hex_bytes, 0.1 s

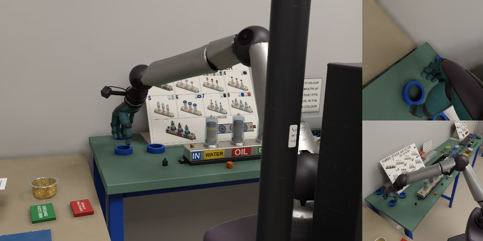R -183 358 1243, 0 100 0, -54 0 84, 66, tips 15 6 125, 21 87 125, 4 88 125, -12 89 122, -27 91 109. Base. Camera 409, 0 23 97, 100 -2 0

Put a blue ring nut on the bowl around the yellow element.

7FF8048668008008006108018698008007BF8007FD7DE800800800800800800800800800800
